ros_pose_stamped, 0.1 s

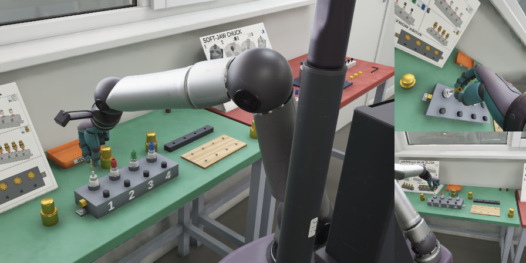R 488 302 125, 3 0 -100, 100 8 3, 7, tips 14 34 124, 23 55 125, 6 58 125, -10 42 59, -21 41 53. Base. Camera -397 541 644, 77 -47 -44, -51 -86 2
pose: {position: {x: 0.4876, y: 0.3024, z: 0.1246}, orientation: {x: 0.678, y: 0.735, z: 0.009, w: 0.010}}
gripper: {position: 0.0075}
thumb: {thumb_x: 0.0143, thumb_y: 0.0343, thumb_z: 0.1244}
index: {index_x: 0.0233, index_y: 0.0551, index_z: 0.1251}
middle: {middle_x: 0.0058, middle_y: 0.0584, middle_z: 0.1249}
ring: {ring_x: -0.0097, ring_y: 0.0421, ring_z: 0.0593}
little: {little_x: -0.0210, little_y: 0.0409, little_z: 0.0533}
base: {forward: 0.0000, left: 0.0000, turn_left: 0.000}

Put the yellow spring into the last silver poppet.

pose: {position: {x: 0.4866, y: 0.3055, z: 0.1196}, orientation: {x: 0.678, y: 0.735, z: 0.011, w: 0.009}}
gripper: {position: 0.0000}
thumb: {thumb_x: 0.0133, thumb_y: 0.0378, thumb_z: 0.1234}
index: {index_x: 0.0230, index_y: 0.0539, index_z: 0.1247}
middle: {middle_x: 0.0057, middle_y: 0.0554, middle_z: 0.1242}
little: {little_x: -0.0207, little_y: 0.0410, little_z: 0.0531}
base: {forward: 0.0000, left: -0.0001, turn_left: 0.000}
